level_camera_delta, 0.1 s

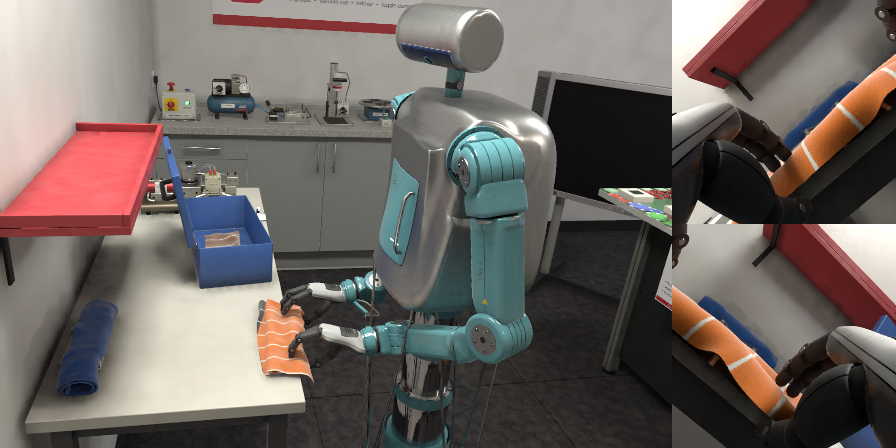R -54 767 1268, -69 71 -17, -69 -71 -16, 38, tips 16 28 124, 21 81 125, 4 80 126. L -22 769 1095, -70 71 -9, 70 71 10, 40, tips 15 -27 124, 21 -81 126, 4 -81 126. Base. Camera 768, 2 37 93, 100 -6 0

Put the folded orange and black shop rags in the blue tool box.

R498499500500500500497t499503500i500499500m500500500 L499498499500500500498t500497500i500501499m500500500
